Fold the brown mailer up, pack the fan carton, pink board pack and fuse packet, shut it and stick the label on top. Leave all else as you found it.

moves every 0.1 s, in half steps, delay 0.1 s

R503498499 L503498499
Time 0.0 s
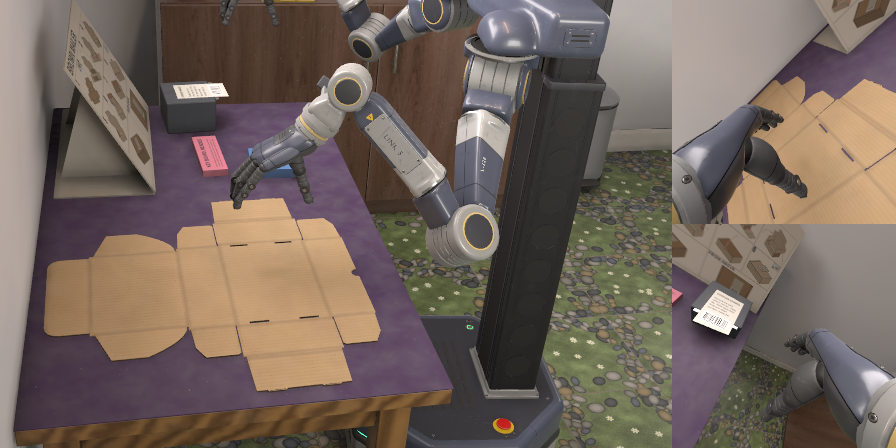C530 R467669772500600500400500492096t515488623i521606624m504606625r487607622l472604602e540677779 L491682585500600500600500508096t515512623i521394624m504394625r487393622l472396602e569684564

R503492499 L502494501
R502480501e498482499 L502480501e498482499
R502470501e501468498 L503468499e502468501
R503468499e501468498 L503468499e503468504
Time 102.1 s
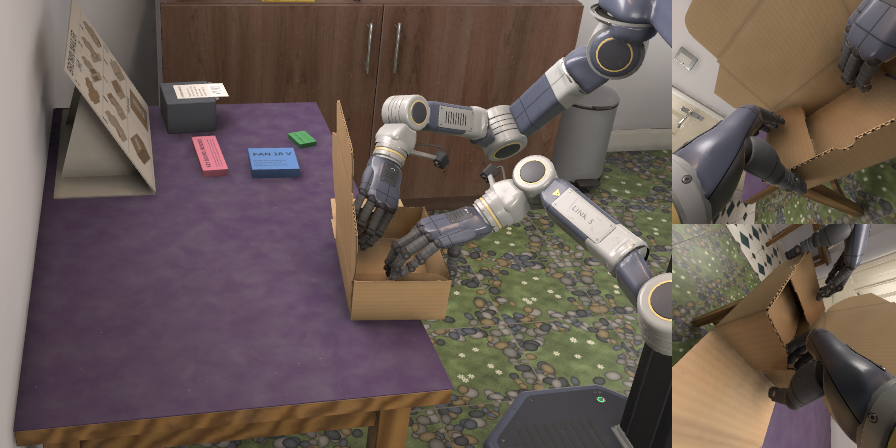C530 R531709604453588493511497401053t515513625i521581626m504581626r487577622l472581610e604690679 L553699559472595488594530517095t515508624i521399626m505397625r487396621l473401605e633674502

Lm498509501
Lr502507501
Lm498510501
Lr502507501
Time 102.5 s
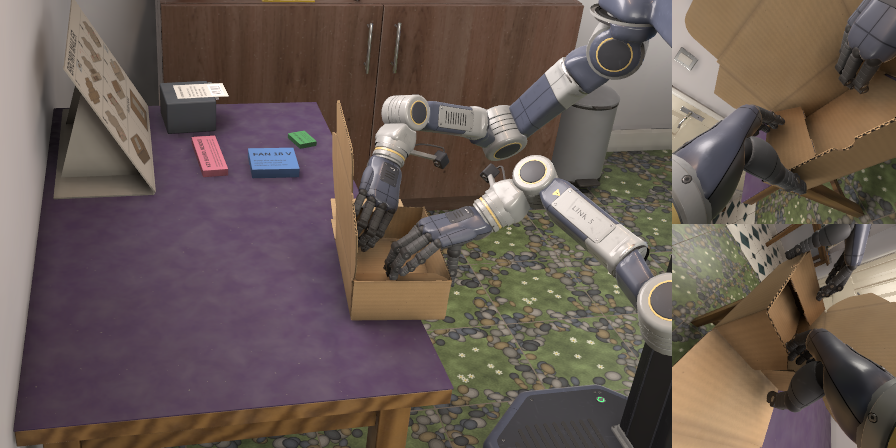C530 R531709604453588493511497401060t515509624i521584625m504584626r487585621l472587609e604690679 L553699559471595488594530517095t515508624i521399626m505397625r487397622l472401605e633674502

Lr502508502
hold
R502498500500500498500
R502488502497498485500
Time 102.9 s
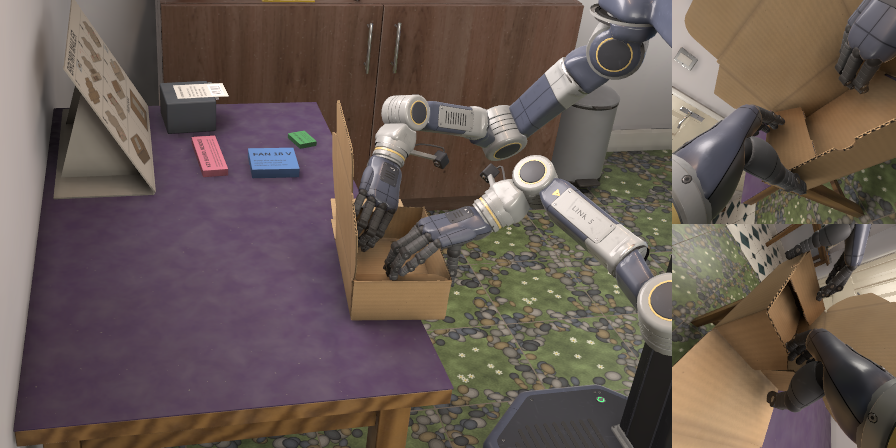C530 R531709604454588493511497401060t515509624i521584625m504584626r487585621l472587609e604690679 L553699559471595488594530517095t515508624i521399626m504398625r487397621l472401605e633674502

R504478503496496471500 Lr503508502
R504472503495496466500
R505472503493496464500
R505472505493496464500 Lt499499500
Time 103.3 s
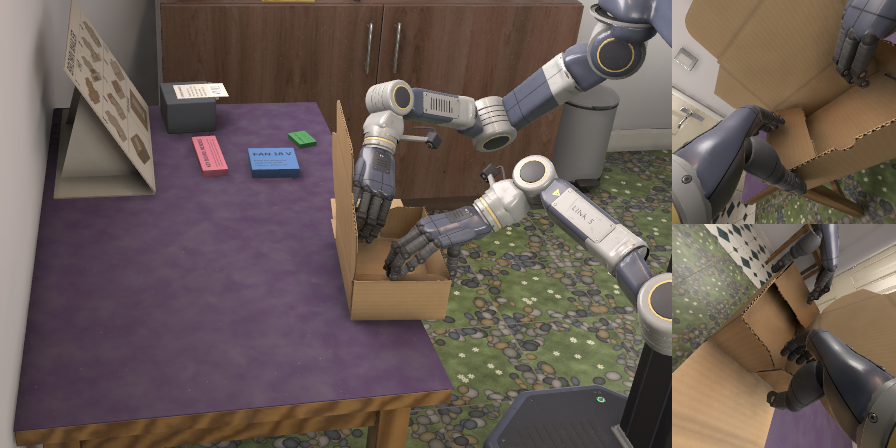C530 R532705605473596489512492401060t515509624i521584625m504584626r487585621l472587609e598685678 L553699559471595488594530517095t515509624i521399626m505398625r487397622l472401605e633674502

R505470505493496466500 L503518495
R513466507494496468500 Lm497509500r503508501
R525462507495496474500
R536456512497498485500e497490516 Lt501500500r503508501
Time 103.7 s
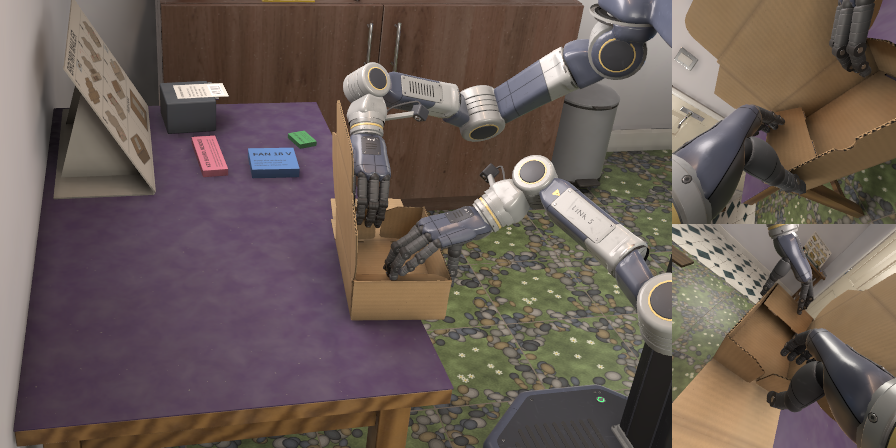C530 R535698606498599483512484402060t515509624i521584625m504584626r487585621l472587609e591678677 L553699559471595488594530517094t514508624i521399626m504399625r487397621l472400605e633674502

R544454515499502494500
R541460517499508494500 Lr503508502
R533470519496516489500 Lm497508501
R520482523493524486500 Lm497507501r503509502
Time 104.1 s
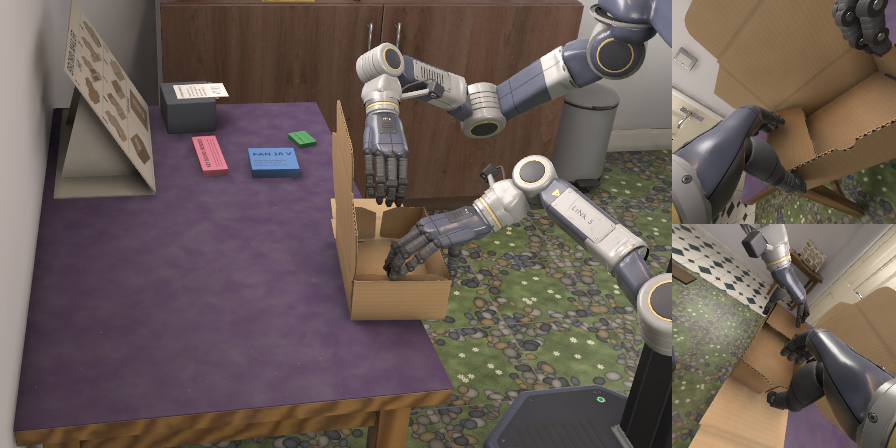C530 R544689609504598482507481402060t515509624i521584625m504584626r487585621l472587609e592678681 L553699559472595488594530517094t515508624i521399626m504399625r487397621l472400605e633674502

R513492525492528482500
R509496526490528480500
R507496526490528481500 Lm498507502
R507496526490530481500
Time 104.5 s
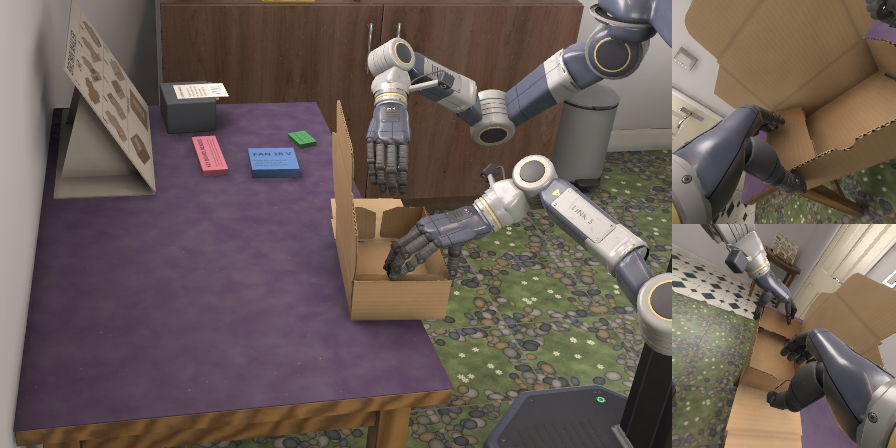C530 R547687615512596473484475405060t515509624i521584625m504584626r487585621l472587609e599683684 L553699559472595488594530517094t515508624i521399626m504399625r487397621l472400605e633674502

R509496526492530482500
R509498524492528480500 Lm498506501
R509496524490528480500
R509496526490530481500
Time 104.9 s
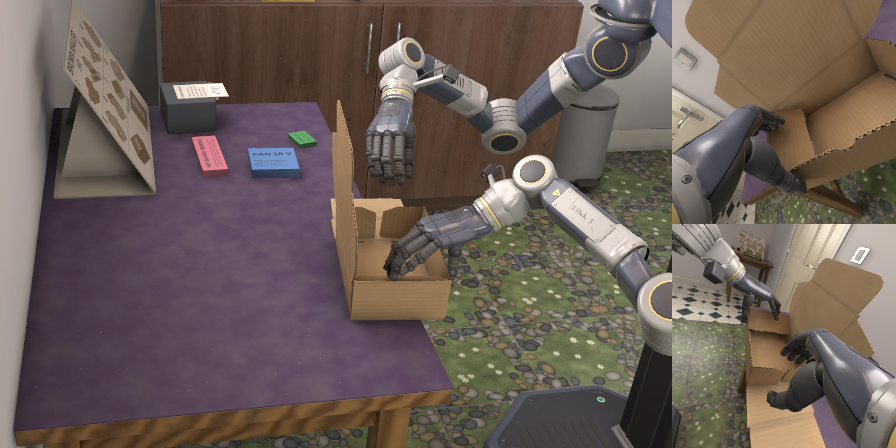C530 R549686620519591463460473413060t515509624i521584625m504584626r487585621l472587609e606689685 L553699559472595488594530517094t515508624i521399626m504399626r488397622l472400605e633674502

R509496526492530482500e535518507
R509498526492528482500 Lm498505501
R509498524492528482500 Lr502510502
R509496524492530480500
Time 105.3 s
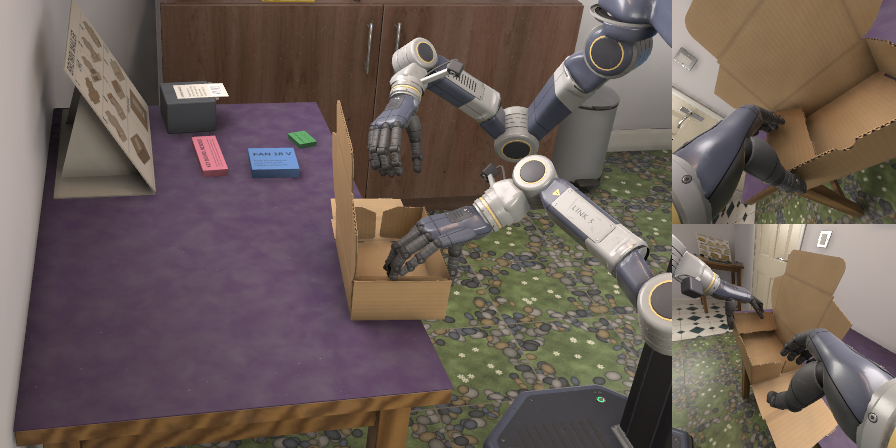C530 R551685626521585452438474426060t515509624i521584625m504584626r487585621l472587609e614693686 L553699559472595488594530517094t515508624i521399626m504399626r488397622l472400605e633674502

R509496526492530480500
R511496527490528481500 Lm498504500
R511498525490528481500
R511498525492528482500
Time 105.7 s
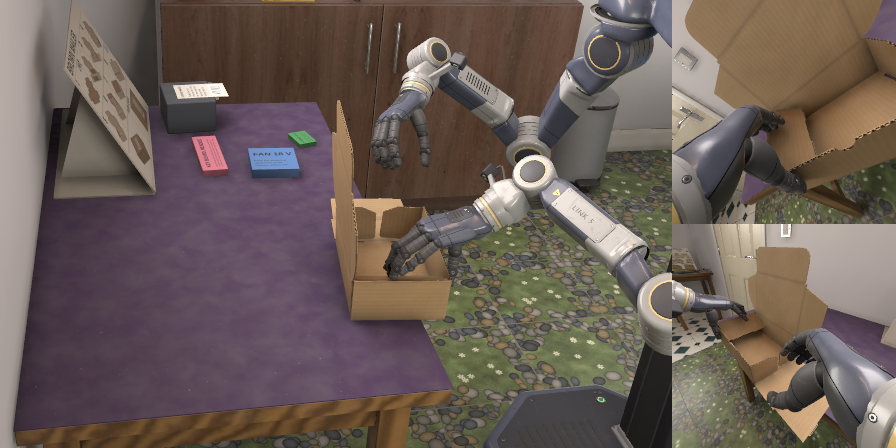C530 R553684631521578441419479444060t515509624i521584625m504584626r487585621l472587609e622697684 L553699559472595488594530517094t515508624i521399626m504399625r488397622l472400605e633674502

R509496526492528482500
R509496526492530480500 Lm498504501
R511498525492530480500
R511500525492528482500 Lr502510501
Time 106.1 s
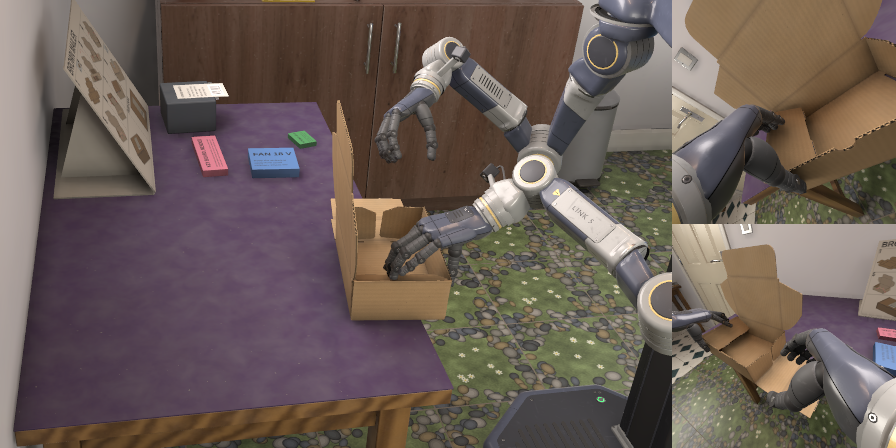C530 R555683637517571431407489465060t515509624i521584625m504584626r487585621l472587609e628700682 L553699559472595488594530517094t515508624i521399626m504399625r488397622l472400605e632674502

R508504528492526482500 Lm498503501
R505522536493522486500
R501540545496514491500 Lr501510502
R497560554499506496500
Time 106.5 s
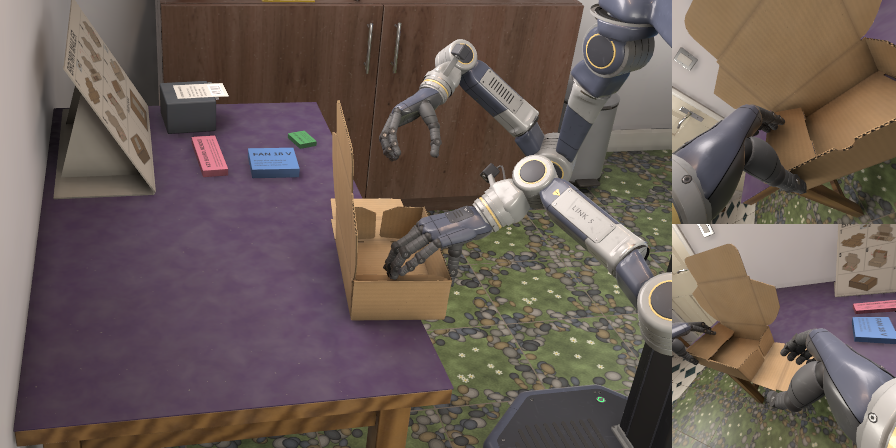C530 R556686644512564424401499484060t515509624i521584625m504584626r487585621l472587609e634703678 L553699559472595488594530517094t515508624i521399626m503399625r488398621l472400605e632674502

R492574560
R491580562 Lm499503501
R492576560e511498506 Lr500510502
R495546536
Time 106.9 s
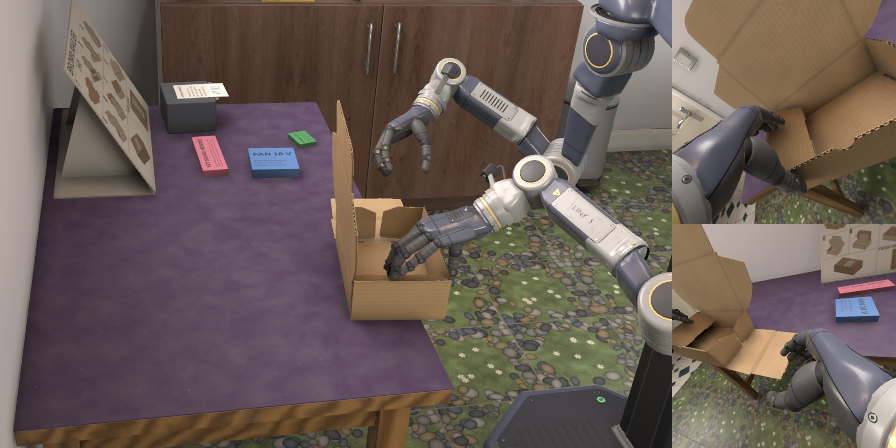C530 R554702657512564424401500485060t515509624i521584625m504584626r487585621l472587609e638704675 L553699559472595488594530516094t515508624i521399626m503399625r488398621l472400605e633674502

R499514512
hold
hold
Lm500502501
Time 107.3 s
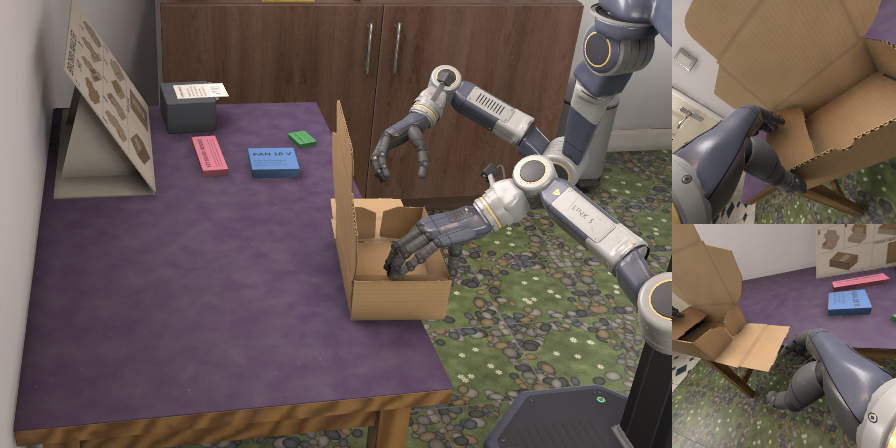C530 R554706661511564424401500485060t515509624i521584625m504584626r487585621l472587609e639704676 L553699559472595488594530516094t515508624i521399626m503399625r488398621l472400605e633674502

Lr500510502
hold
R501498496 Lm500502500
hold
R500498498 Lm500502500
hold
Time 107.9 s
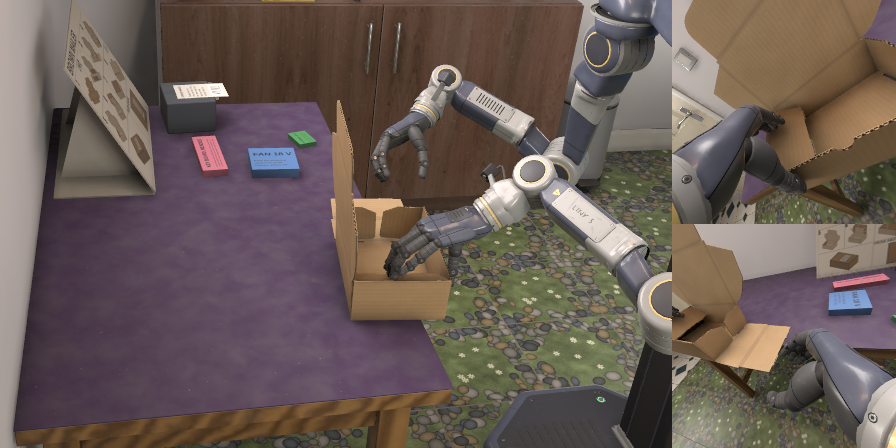C530 R554706660511564424401500485060t515509624i521584625m504584626r487585621l472587609e639704676 L553699559472595488594530516094t515508624i521399626m504398625r488397621l472400605e633674502

Lm501503501
R503516495500502500500 Lr499511502
R510546492500504500500
R513564488500504500500
